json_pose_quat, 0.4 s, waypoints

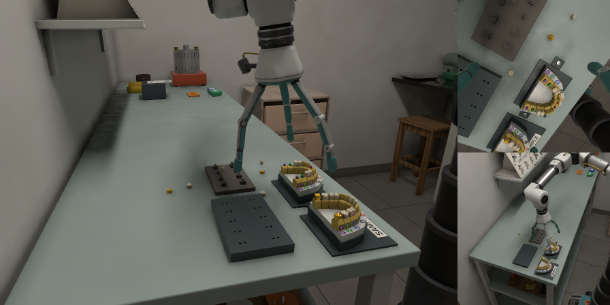R 407 -38 82, -13 -1 -99, -99 -9 13, 175, tips 0 -96 200, 84 48 200, -84 49 199. Base. Camera 606 518 311, -15 -92 -36, -99 16 -1
{"arm": {"position": [0.407, -0.038, 0.082], "rotation": [0.049, 0.736, -0.674, -0.046], "gripper": 0.175, "thumb": [0.000, -0.096, 0.200], "index": [0.084, 0.048, 0.200], "middle": [-0.084, 0.049, 0.199]}, "base": [0.000, 0.000, 0.000]}

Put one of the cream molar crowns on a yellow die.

{"arm": {"position": [0.419, -0.038, 0.081], "rotation": [0.035, 0.740, -0.671, -0.032]}}
